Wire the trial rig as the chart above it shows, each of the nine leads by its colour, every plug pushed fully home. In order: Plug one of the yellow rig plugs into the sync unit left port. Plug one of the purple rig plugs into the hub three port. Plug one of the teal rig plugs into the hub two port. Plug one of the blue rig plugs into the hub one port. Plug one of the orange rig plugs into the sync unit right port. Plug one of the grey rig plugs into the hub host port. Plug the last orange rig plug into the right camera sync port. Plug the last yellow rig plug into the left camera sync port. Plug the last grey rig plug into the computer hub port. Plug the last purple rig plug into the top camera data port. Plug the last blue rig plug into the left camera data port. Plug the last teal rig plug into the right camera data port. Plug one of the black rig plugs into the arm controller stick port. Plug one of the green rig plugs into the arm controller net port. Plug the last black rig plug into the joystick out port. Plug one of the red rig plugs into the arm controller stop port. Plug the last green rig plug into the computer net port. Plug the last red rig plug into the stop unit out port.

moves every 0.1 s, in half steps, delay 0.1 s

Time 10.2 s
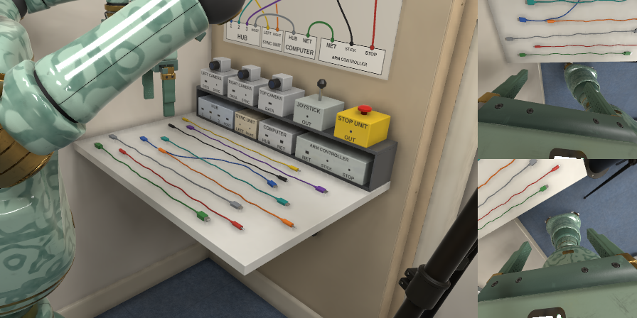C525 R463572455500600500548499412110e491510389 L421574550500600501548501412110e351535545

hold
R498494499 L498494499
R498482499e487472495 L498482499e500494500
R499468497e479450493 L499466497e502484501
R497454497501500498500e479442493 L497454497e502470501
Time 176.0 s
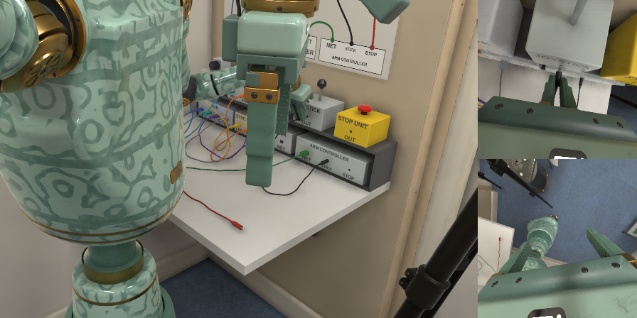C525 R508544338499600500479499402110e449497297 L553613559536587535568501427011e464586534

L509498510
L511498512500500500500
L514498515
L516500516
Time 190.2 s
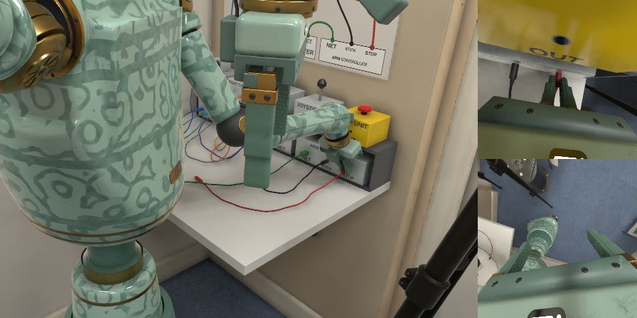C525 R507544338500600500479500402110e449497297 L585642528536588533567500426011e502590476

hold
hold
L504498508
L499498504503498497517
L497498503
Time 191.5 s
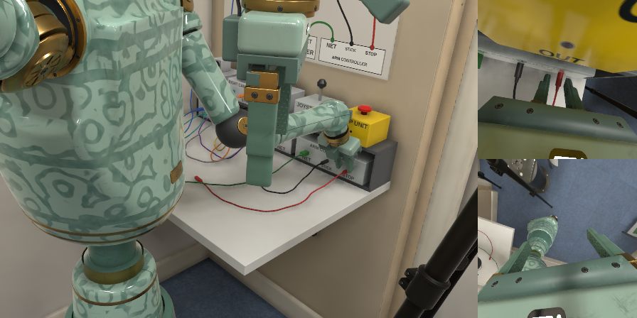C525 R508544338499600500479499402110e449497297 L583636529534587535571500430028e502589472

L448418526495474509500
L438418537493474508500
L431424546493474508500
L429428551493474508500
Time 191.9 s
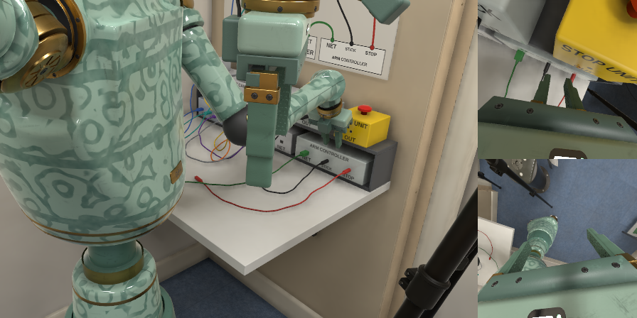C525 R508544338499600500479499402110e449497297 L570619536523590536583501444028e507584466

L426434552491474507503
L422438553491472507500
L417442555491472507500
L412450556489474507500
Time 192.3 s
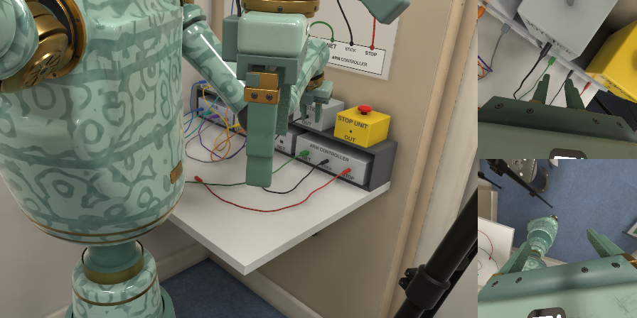C525 R508544338499600500479499402110e449497297 L553605548512594533592502461031e516577468

L409456553490474505500
L406462549490474505500e529478544
L402468548490474503500
L397476546490474503500
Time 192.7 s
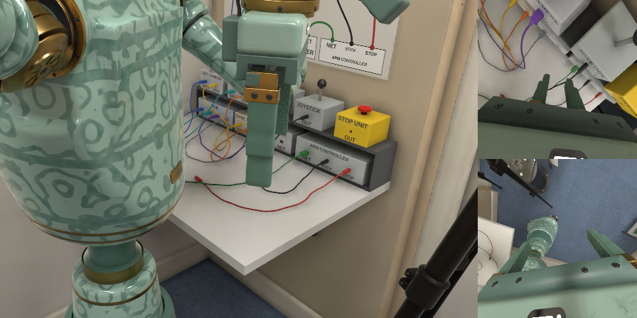C525 R508544338499600500479500402110e449497297 L533597559504596527598502479031e522572477

L394484541491472501500
L392494534494472500500
L392502530494472500500e499502557
L389510525494472500500e492508559
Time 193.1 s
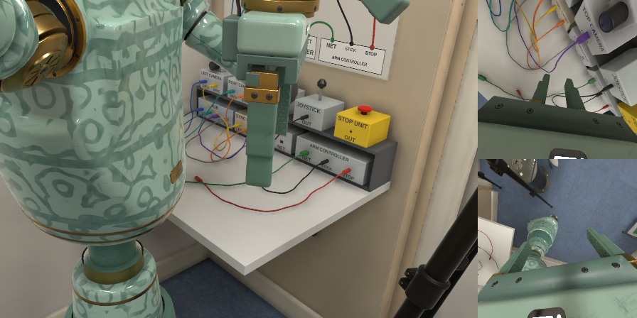C525 R508544338499600500479500402110e449497297 L510596566500598522600500500031e525570489

L390516518496472499503e488512553
L390524510498472499500
L390530504500472500500
L394536494502470501500
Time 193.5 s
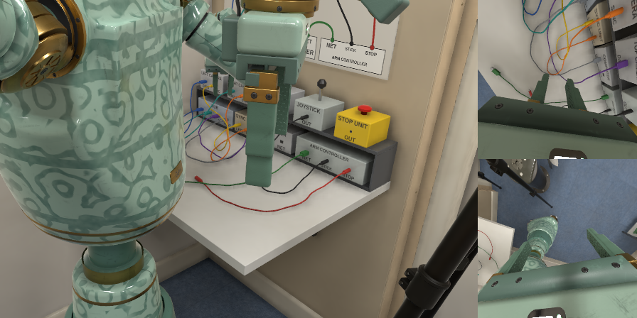C525 R508544338499600500479500402110e449497297 L486601569497598519598499521034e521573500

L398542487504468501500
L402548476506466502500e463540496
L406552465508466503500e459544477
L414556457511466506500
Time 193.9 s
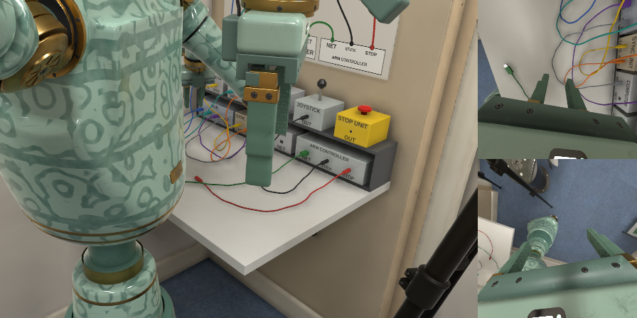C525 R508544338499600500479500402110e449497297 L465612564491597522590498544034e514581500

L423558449512466508500
L431562444511464510500
L436564441511464512500
L442566441510466514500
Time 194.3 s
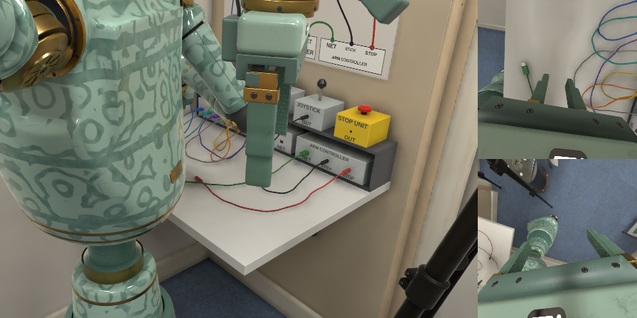C525 R508544338499600500479499402110e449497297 L449626552478594526575499567034e506588484

L449570441512466515500
L456576444512468515500
L462576451510470514500e475500434
L473566467509476512500
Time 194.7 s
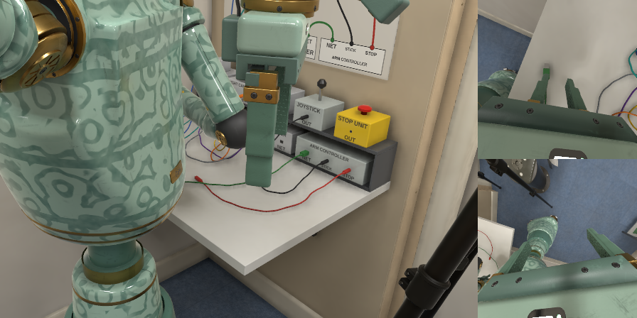C525 R508544338499600500479499402110e449497297 L439642540462589525556500583034e500589467

L485550482506484508500
L494528492
hold
L502500501500500500500
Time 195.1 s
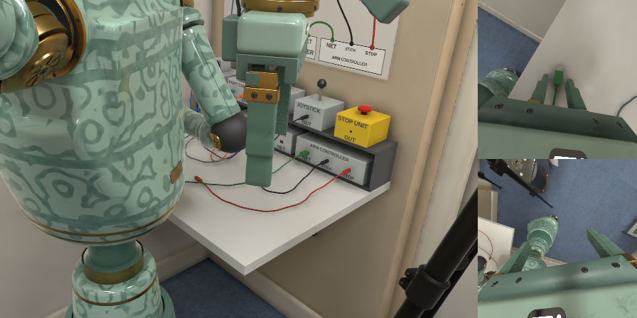C525 R508544338500600500479499402110e449497297 L437649538457587525550500587034e499589465

hold
L500502500
L499510502500494500500
L499518502500490500500
L499516504500492500500
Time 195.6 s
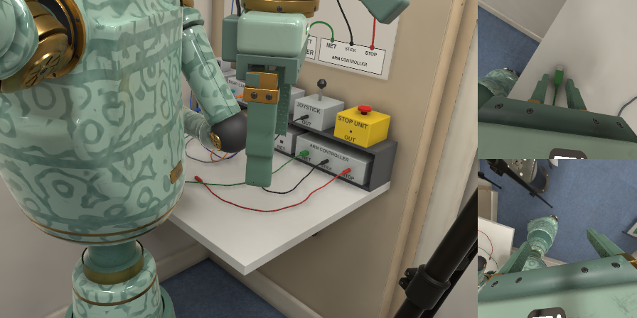C525 R508544338500600500479500402110e449497297 L437650538456587524547500588034e500589467

L499514502
L497508501
L498506499
hold
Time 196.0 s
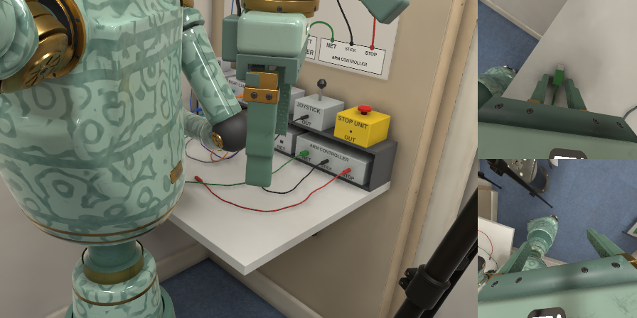C525 R508544338499600500479500402110e449497297 L436653539455587522545500589034e499589468

hold
L500502500500500500467
hold
hold
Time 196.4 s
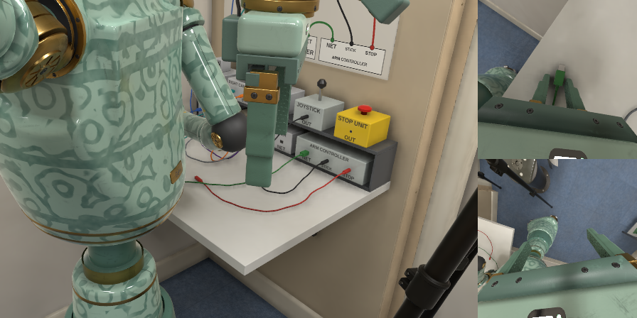C525 R508544338499600500479500402110e449497297 L436653538455587522545500589016e500589467

hold
hold
hold
L509476505499502502500
L520448509498506506500
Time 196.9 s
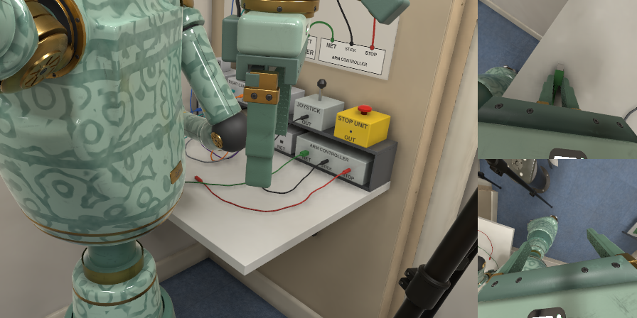C525 R508544338499600500479500402110e449497297 L437651539455586522545500589016e501589467

L536430513497508508500
L553422517497508508500
L567422521498510506500e547462498
L574426526496510505500e545460499
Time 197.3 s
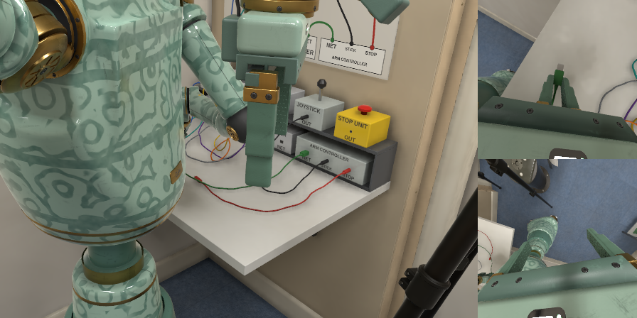C525 R508544338500600500479499402110e449497297 L446637542453585524550504586016e508584467

L577430527496510505500
L581434529496512505500
L583436529497514503500
L582436531497516503500
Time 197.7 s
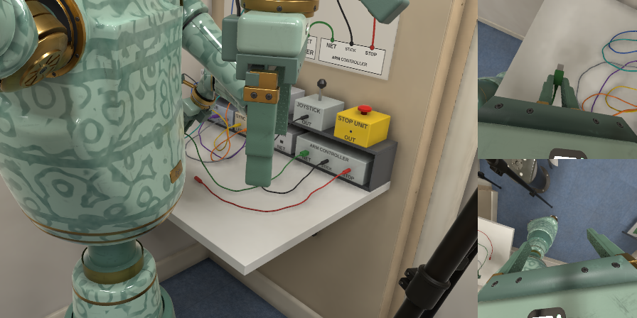C525 R508544338499600500479499402110e449497297 L464621548452584526558508581016e517574467

L584438532497518501500
L586438533497520501500
L585438534496524499500e525468509
L583440536495528496500
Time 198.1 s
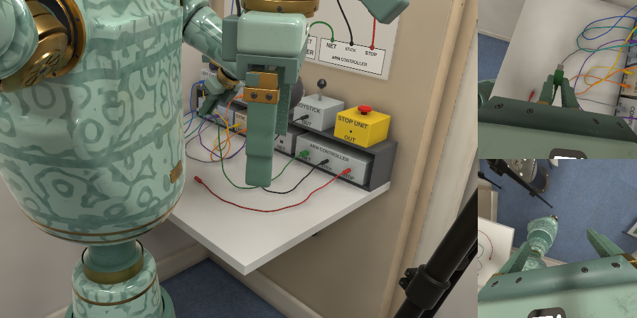C525 R508544338499600500479499402110e449497297 L484606555456584531570510570016e526563468

L573446532493532495500
L563452531492534493500
L550462526492536493500
L539472522492536493500
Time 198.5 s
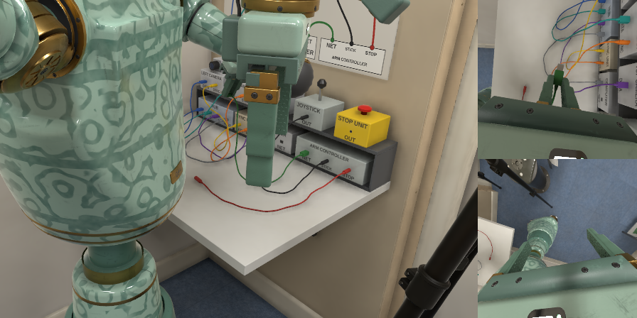C525 R508544338500600500479499402110e449497297 L499595562469588536586510549016e531557472

L529480519490536492500
L524486517490534492500
L521492514490534492500
L517498512492536493500
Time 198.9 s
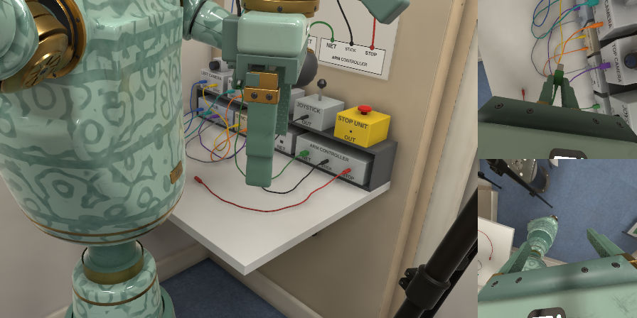C525 R508544338499600500479500402110e449497297 L504592566484592535597508524016e533553478

L514506509492536493500
L514512509492536493500
L514520507494536494500
L515528505495536496500
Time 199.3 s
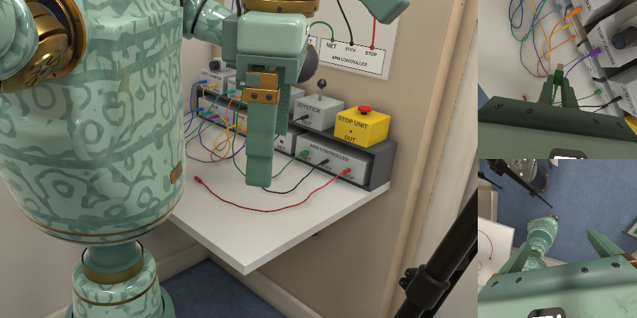C525 R508544338499600500479500402110e449497297 L508594568498594533600504495016e534553482

L515536505497536497500
L518544504498536495500e487530508
L523554502500536494500
L527564503505536493500
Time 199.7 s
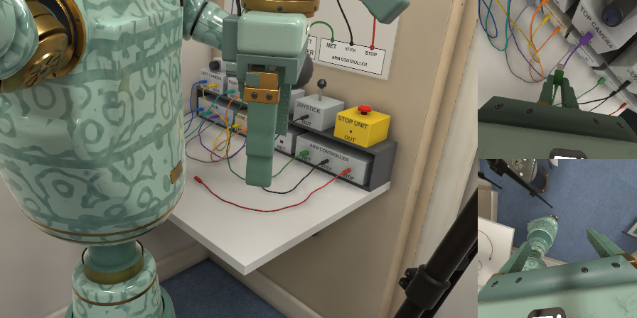C525 R508544338499600500479500402110e449497297 L512604569510595530595500468016e531559484

L534574501506536494500
L538580501509534493500
L544586503512534491500
L547590506512534489500
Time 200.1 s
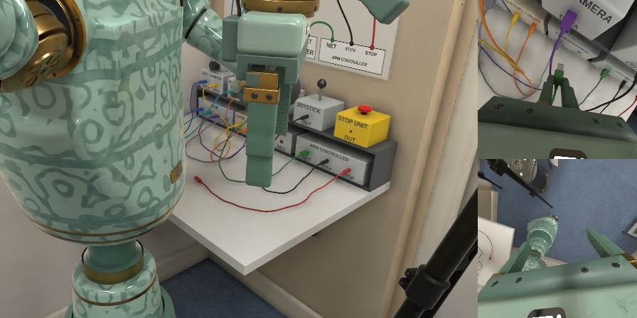C525 R508544338499600500479500402110e449497297 L521622569523592532582499443016e523571481

L548590508512530489500
L550584509512526491500
L543564511509520493500
L532542511506512496500
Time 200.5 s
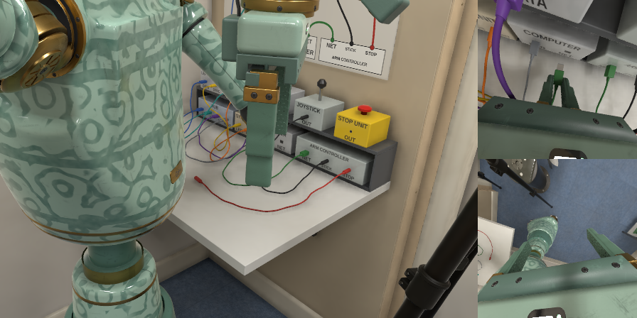C525 R508544338499600500479500402110e449497297 L531640571535588532569499428016e513582482

L521520512
L514506509503502499500
L507500505
hold
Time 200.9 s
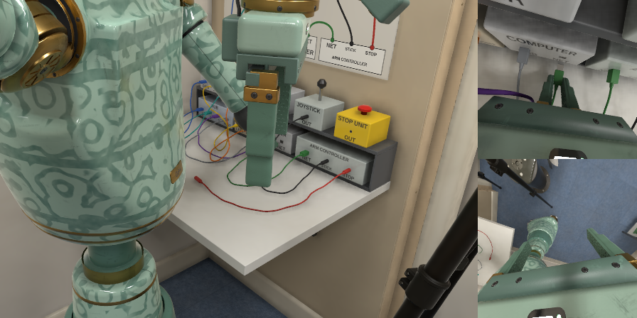C525 R508544338499600500479500402110e449497297 L535643573537587533567500426016e512584483

hold
L504498506
L509498510
L511498510
